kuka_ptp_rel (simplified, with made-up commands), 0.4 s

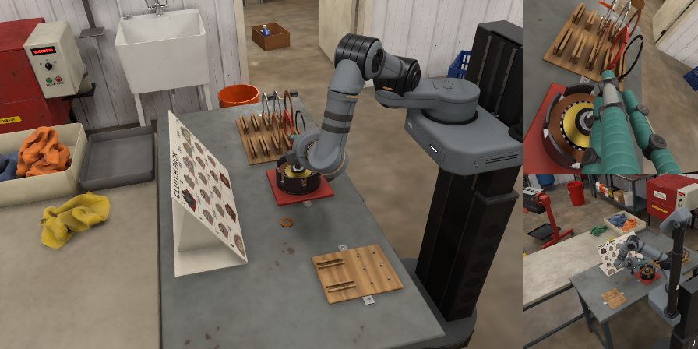R joints 22 -63 53 106 -74 96 65, 485 -88 1049, 1 -91 -41, -35 -39 85, 28. Torso joints 852. Base. Camera 771 960 1753, -13 -79 -60, -98 21 -6

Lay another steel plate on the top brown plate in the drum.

PTP_REL {A1 19.95, A2 -4.52, A3 -14.07, A4 7.38, A5 -0.27, A6 -15.53, A7 19.48}
